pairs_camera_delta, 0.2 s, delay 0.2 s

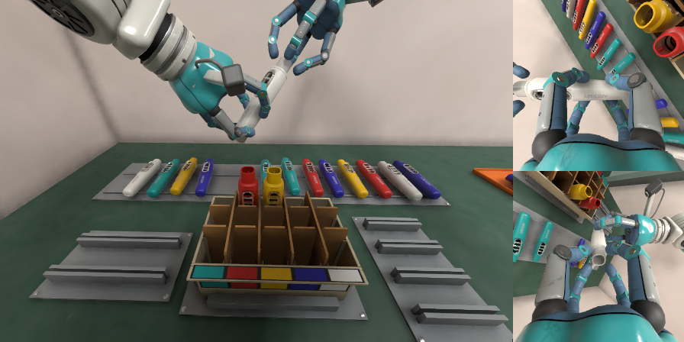R 51 -182 299, -55 83 4, -83 -55 -6, 31, tips 0 -21 123, 22 0 123, 0 23 123, -23 0 123. L -13 -85 303, 57 32 75, 7 90 -43, 35, tips 0 22 122, 26 0 122, 0 -27 122, -25 0 122. Base. Head 0 34. Camera 306, 0 -83 -56

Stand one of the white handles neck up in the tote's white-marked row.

R: position x=-6 y=+7 z=+0 rotation rx=+0.0 ry=+0.2 rz=-0.1 grip=-16 thumb thumb_x=+0 thumb_y=+10 thumb_z=+0 index index_x=-8 index_y=+0 index_z=+0 middle middle_x=+0 middle_y=-7 middle_z=+0 ring ring_x=+6 ring_y=+0 ring_z=+0 | L: position x=+0 y=+0 z=+0 grip=-15 thumb thumb_x=+0 thumb_y=-15 thumb_z=-7 index index_x=-21 index_y=-1 index_z=-9 middle middle_x=-3 middle_y=+23 middle_z=-10 ring ring_x=+23 ring_y=-1 ring_z=-11
